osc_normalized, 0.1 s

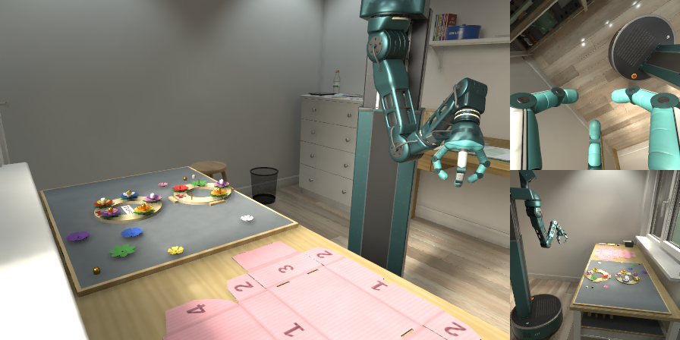R 315 264 112, 0 0 -100, -100 -5 0, 55, tips 0 -36 142, 31 18 142, -31 18 142. Base. Camera 1403 258 416, -83 -48 -28, -50 87 0

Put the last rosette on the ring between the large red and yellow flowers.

[0.000, 0.000, 0.000, 0.000, 0.000, 0.000, 0.25, 0.000, 0.000, 0.000, 0.000, 0.000, 0.000, 0.000, 0.000, 0.000, 0.185, -0.003, -0.066]
